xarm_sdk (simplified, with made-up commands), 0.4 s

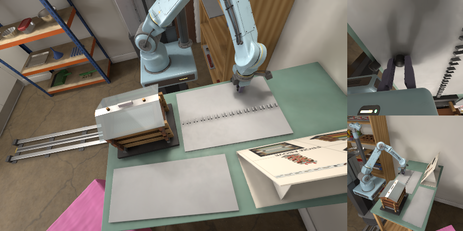R 384 375 26, 0 -1 -100, 100 0 0, 21. Base. Camera 821 139 650, -51 -11 -86, 11 98 -19
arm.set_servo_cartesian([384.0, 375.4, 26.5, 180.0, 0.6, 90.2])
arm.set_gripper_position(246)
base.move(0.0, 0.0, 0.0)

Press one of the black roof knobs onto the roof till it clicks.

arm.set_servo_cartesian([396.9, 330.6, 79.5, 179.9, 0.5, 90.2])
arm.set_gripper_position(5)
base.move(0.0, 0.1, 0.0)
